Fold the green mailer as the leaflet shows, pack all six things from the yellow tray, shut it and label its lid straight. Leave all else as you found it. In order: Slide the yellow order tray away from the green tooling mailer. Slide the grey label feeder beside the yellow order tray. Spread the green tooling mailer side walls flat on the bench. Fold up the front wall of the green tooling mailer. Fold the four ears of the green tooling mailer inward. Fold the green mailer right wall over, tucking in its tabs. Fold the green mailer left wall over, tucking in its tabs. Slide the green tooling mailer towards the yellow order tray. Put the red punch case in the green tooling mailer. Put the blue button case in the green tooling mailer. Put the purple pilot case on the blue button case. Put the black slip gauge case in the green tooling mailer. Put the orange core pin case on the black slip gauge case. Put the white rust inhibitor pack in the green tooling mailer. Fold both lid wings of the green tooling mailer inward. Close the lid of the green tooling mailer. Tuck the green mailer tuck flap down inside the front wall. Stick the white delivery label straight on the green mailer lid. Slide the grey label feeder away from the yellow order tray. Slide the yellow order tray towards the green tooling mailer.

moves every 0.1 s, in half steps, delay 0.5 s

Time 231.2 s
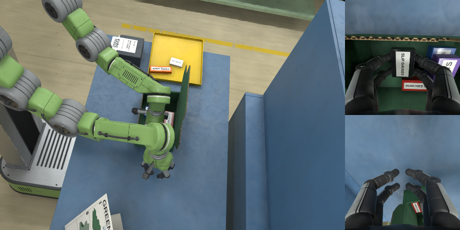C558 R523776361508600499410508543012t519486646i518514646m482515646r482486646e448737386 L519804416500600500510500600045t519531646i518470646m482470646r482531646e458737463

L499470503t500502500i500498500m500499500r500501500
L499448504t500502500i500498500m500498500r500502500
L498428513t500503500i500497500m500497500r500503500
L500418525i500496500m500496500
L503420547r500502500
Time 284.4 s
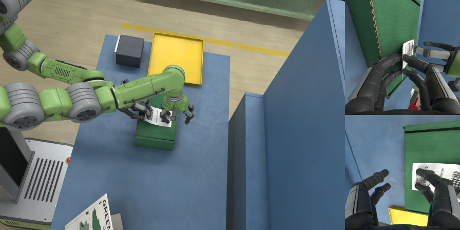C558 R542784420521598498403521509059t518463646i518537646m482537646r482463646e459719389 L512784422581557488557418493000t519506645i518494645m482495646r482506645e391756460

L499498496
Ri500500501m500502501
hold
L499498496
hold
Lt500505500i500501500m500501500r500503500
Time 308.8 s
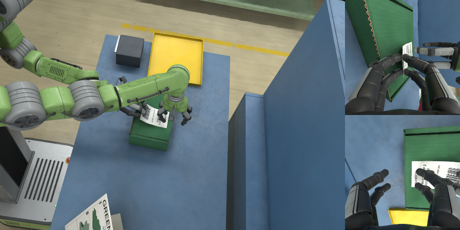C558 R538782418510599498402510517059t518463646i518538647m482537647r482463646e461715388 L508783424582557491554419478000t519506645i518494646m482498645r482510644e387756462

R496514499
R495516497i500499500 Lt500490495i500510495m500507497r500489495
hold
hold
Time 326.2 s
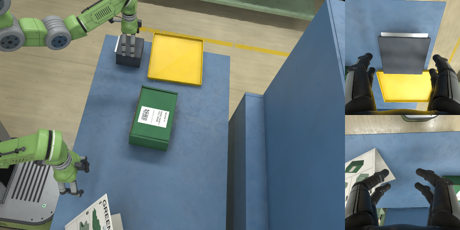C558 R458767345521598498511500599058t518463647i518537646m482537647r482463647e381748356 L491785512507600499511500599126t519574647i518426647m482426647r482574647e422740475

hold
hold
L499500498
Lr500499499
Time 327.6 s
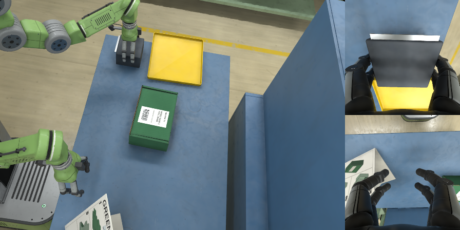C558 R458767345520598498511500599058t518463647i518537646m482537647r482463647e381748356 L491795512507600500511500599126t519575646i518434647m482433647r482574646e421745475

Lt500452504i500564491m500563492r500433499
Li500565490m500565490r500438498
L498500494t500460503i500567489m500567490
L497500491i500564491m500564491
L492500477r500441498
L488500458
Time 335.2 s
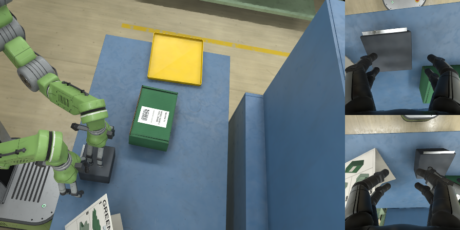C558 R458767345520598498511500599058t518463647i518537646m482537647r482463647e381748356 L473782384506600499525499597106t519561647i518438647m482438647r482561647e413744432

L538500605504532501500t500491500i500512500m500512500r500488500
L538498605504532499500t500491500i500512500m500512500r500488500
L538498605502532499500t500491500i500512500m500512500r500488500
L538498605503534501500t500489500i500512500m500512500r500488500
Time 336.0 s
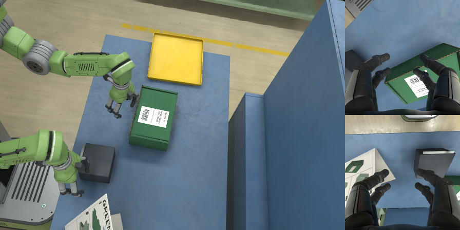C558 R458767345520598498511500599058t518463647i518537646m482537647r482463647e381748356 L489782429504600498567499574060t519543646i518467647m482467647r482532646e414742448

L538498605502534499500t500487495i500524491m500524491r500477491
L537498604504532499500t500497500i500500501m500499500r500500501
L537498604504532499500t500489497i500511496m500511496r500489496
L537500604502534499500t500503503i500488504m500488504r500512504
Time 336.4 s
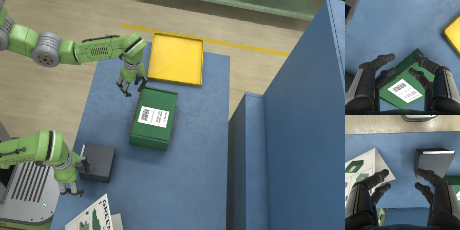C558 R458767345520598498511500599058t518463647i518537646m482537647r482463647e381748356 L497782452502600498583500555036t519529646i518476647m482477647r482522647e420738454

L536504600502534499500
L533510592504532499500
L526524571504530499500
L518540547504528499500
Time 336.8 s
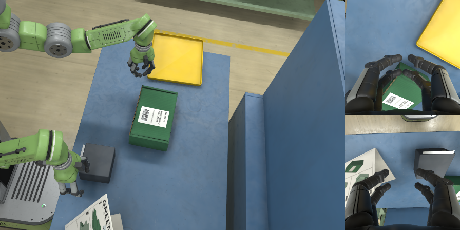C558 R458767345520598498511500599058t518463647i518537646m482537647r482463647e381748356 L504782474501600498594500533009t519517644i518492643m482492642r482508642e429733462

L508544523504522499500
L502538506501516497500
L499524496501508497500
hold
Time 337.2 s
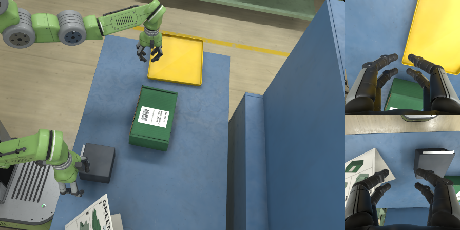C558 R458767345520598498511500599058t518463647i518537646m482537647r482463647e381748356 L512784496500600499600500509022t519519647i518481646m482482646r482518646e439727473

hold
hold
hold
hold
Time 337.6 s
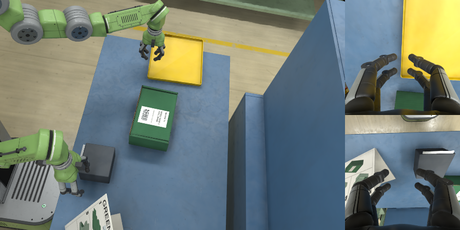C558 R458767345520598498511500599058t518463647i518537646m482537647r482463647e381748356 L514793503499600500600501492024t519520647i518480647m482480646r482520646e442727476

L497498497
hold
L497498497
hold
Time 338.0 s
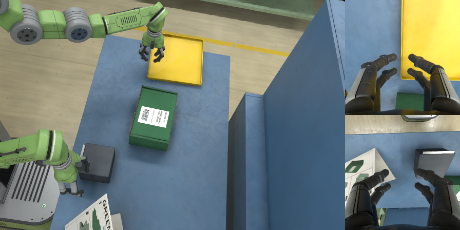C558 R458767345520598498511500599058t518463647i518537646m482537647r482463647e381748356 L514794503500600500600500492024t519520647i518480647m482480646r482520646e442728476

hold
L497510499t500497500i500503500m500502500r500498500
L497526499t500495499i500506499m500505499r500495499
L496538499t500484494i500522491m500521492r500479492
L497540499t500499500i500502500m500501500r500499500
L498532501t500490496i500514494m500514494r500486494
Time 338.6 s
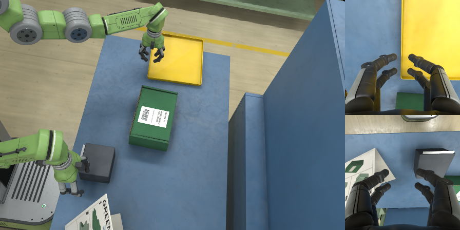C558 R458767345520598498511500599058t518463647i518537646m482537647r482463647e381748356 L514794502500600500600500492024t519520647i518480647m482480646r482520646e442728476

L497520499t500507503i500491504m500492504r500508504
L497510499i500492503
Li500488505m500489505r500510505
Li500494502m500495502r500505502
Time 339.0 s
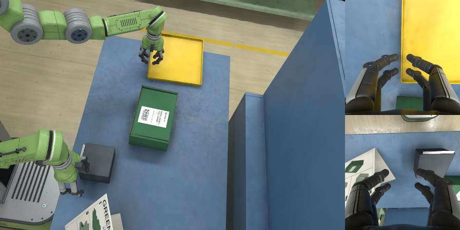C558 R458767345520598498511500599058t518463647i518537646m482537647r482463647e381748356 L514799502500600500600500492009t519513645i518488645m482487644r482513645e442729476

Li500499500m500499500r500501500
Lt500497500i500503500m500504500r500496500
L497498499t500495500i500506500m500506500r500494500
L497500499t500495500m500506500
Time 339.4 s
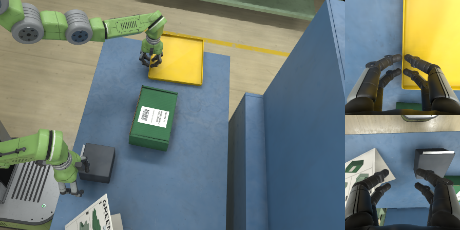C558 R458767345520598498511500599058t518463647i518537646m482537647r482463647e381748356 L514804502500600500600500492009t519513646i518489645m482488645r482512645e442731476

Lt500495500i500506500m500506500r500494500
L497502499t500495500i500506500m500506500r500494500
Lt500495500i500506500m500506500r500494500
Lt500499500i500502499m500503499r500498499
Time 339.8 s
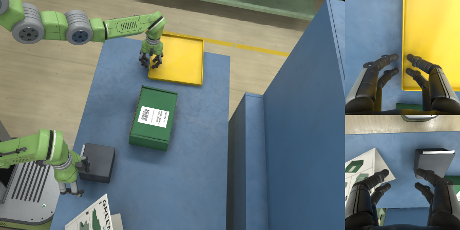C558 R458767345520598498511500599058t518463647i518537646m482537647r482463647e381748356 L514804502500600500600500492015t519515647i518484647m482485647r482515647e442731476

L493502498t500487493i500520489m500522488r500480489
L488502496t500475484i500536474m500538473r500463474
L476500491t500467476i500544463m500545461r500455461
L459498486t500469477r500456463
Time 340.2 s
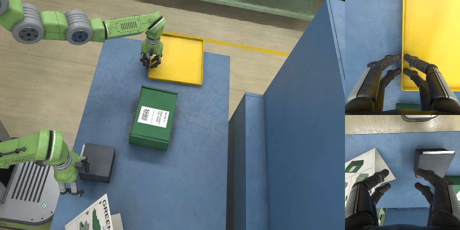C558 R458767345520598498511500599058t518463647i518537646m482537647r482463647e381748356 L514804502500600500600500492002t519509647i518491647m482491647r482508647e442731476

L442498479
L432498474t500470478m500544463
L428498474
L427498472
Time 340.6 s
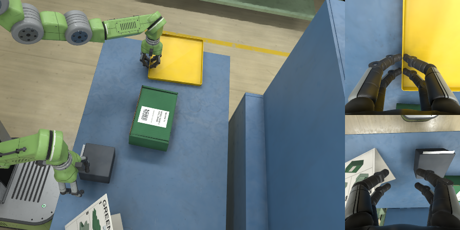C558 R458767345520598498511500599058t518463647i518537646m482537647r482463647e381748356 L513805502500600500600500492000t519506646i518493646m482494647r482506646e441732475

L427498472501498502500
L430498473
L428498474
L428498474
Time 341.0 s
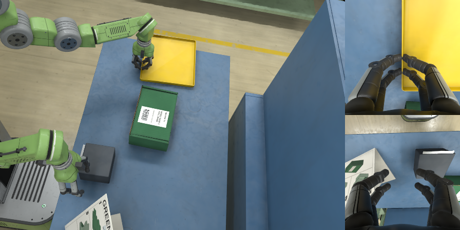C558 R458767345520598498511500599058t518463647i518537646m482537647r482463647e381748356 L503805498500600500600500492000t519505645i518493646m482494646r482506646e430738471

L430498475
L439498476
L452498482
L466498488
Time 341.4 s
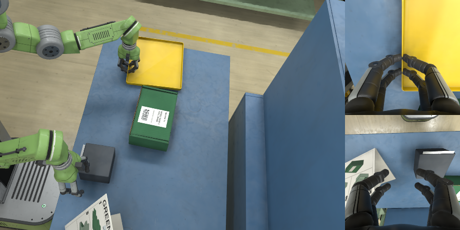C558 R458767345520598498511500599058t518463647i518537646m482537647r482463647e381748356 L488805492500600500600500493000t519505645i518493646m482494646r482506646e415744466

L484498495
hold
hold
hold
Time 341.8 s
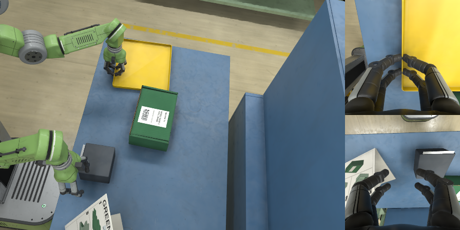C558 R458767345520598498511500599058t518463647i518537646m482537647r482463647e381748356 L474805487500600500600500493000t519505645i518493646m482494646r482506646e401746460

Lt500476485i500535476m500536475r500465475
L497494499t500491496i500514494m500514494r500486494
Lt500501500i500500501m500500501r500500501
Lt500501500i500499500m500499500r500501500
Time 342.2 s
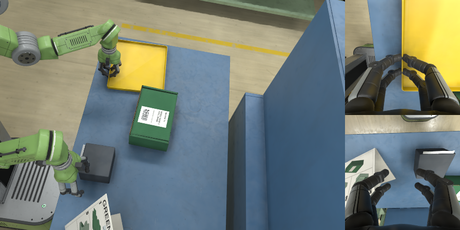C558 R458767345520598498511500599058t518463647i518537646m482537647r482463647e381748356 L469805485500600500600500493000t519505645i518493646m482494646r482506646e397746459

Lt500501499i500499499m500499499r500501499
L498496501t500501499i500499499m500499499r500501499
L498486501t500505499i500495499m500494499r500505499
L499472498t500513501i500487500m500486500r500513500
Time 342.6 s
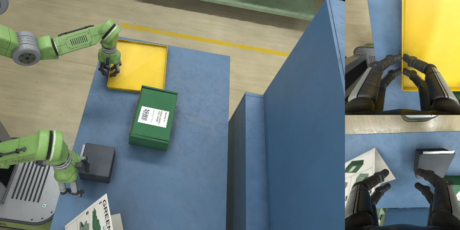C558 R458767345520598498511500599058t518463647i518537646m482537647r482463647e381748356 L470804485500600500600500493000t519506646i518493646m482493647r482507646e397746459

L500454494499496498500t500517501i500484500m500483500r500516500
L502442489497490497500t500518501i500482501m500482500r500518501
L507432472496476495500t500517500i500483500m500483500r500518500
L515426457495462491500t500511500i500488500
L522424440494450487500i500493500r500507500
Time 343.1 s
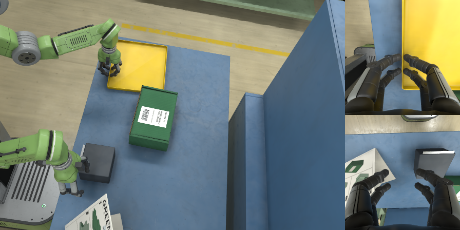C558 R458767345520598498511500599058t518463647i518537646m482537647r482463647e381748356 L469803485500600500600500493004t519510645i518490646m482490646r482510646e397746459

L526422428491440486500
L526426426489438485500
L524430433490442484500
L518446447492456490500
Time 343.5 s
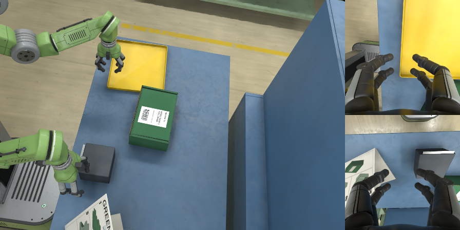C558 R458767345520598498511500599058t518463647i518537646m482537647r482463647e381748356 L471792482502600499600498502046t519531646i518470647m482470647r482530647e397743459

L513464464494470494500
L506482481
L500494494497496499500
hold
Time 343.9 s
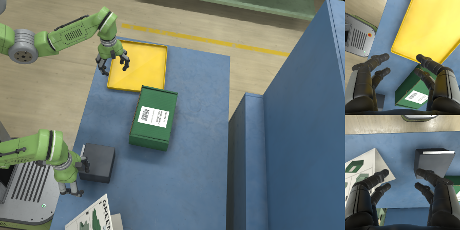C558 R458767345520598498511500599058t518463647i518537646m482537647r482463647e381748356 L477775468514599497590488541058t519537646i518463646m482463647r482537647e397742457

hold
hold
hold
L499500503
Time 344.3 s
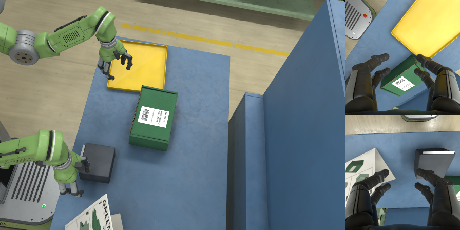C558 R458767345520598498511500599058t518463647i518537646m482537647r482463647e381748356 L480767460520598498577485562058t519537646i518463647m482463647r482537647e399741456

hold
hold
hold
hold
hold
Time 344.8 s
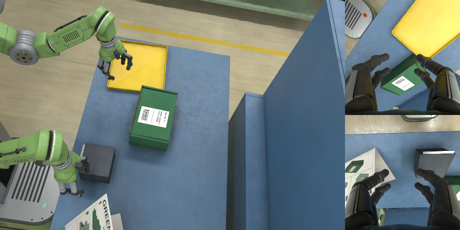C558 R458767345520598498511500599058t518463647i518537646m482537647r482463647e381748356 L480767460520598497577486562058t519537646i518463647m482463647r482537647e399741456

hold
hold
hold
hold
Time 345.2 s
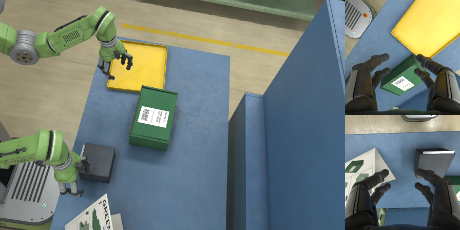C558 R458767345520598498511500599058t518463647i518537646m482537647r482463647e381748356 L480767460520598497577486562058t519537646i518463647m482463647r482537647e399741456

hold
hold
hold
hold
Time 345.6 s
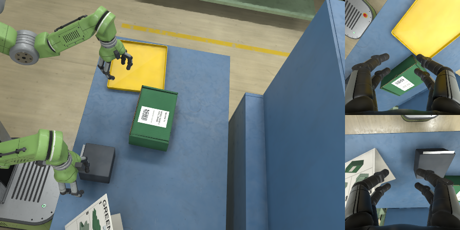C558 R458767345520598498511500599058t518463647i518537646m482537647r482463647e381748356 L480767460520598497577486562058t519537646i518463647m482463647r482537647e399741456

done
